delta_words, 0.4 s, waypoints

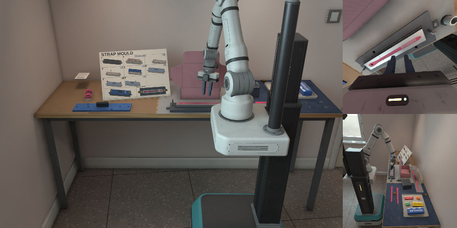R 191 740 1713, -7 99 -13, 88 0 -47, 24. Base. Camera 839, -1 45 89, 100 1 0

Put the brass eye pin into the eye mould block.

R right 68 up 9 away 21 tipaway 6 ccw 32 tipright 1 B500500500
